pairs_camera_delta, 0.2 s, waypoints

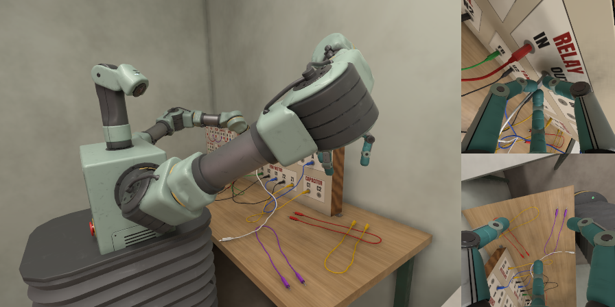R 254 20 604, 13 97 22, -98 8 21, 96, tips 0 -56 147, 48 28 146, -48 28 146. L 172 -9 1243, 65 56 52, 56 -81 18, 8, tips 0 16 147, 7 -6 142, -9 -5 142. Base. Camera 1330, -6 -97 -24

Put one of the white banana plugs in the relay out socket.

R: position x=+2 y=+1 z=+1 rotation rx=-0.1 ry=+0.0 rz=+0.1 grip=+1 thumb thumb_x=+0 thumb_y=-1 thumb_z=+0 index index_x=+0 index_y=+0 index_z=+0 middle middle_x=+0 middle_y=+1 middle_z=+0 | L: position x=+1 y=+1 z=+1 rotation rx=+0.4 ry=+0.1 rz=-0.4 grip=-8 thumb thumb_x=+0 thumb_y=+1 thumb_z=+0 index index_x=-13 index_y=+8 index_z=-8 middle middle_x=+12 middle_y=+6 middle_z=-7
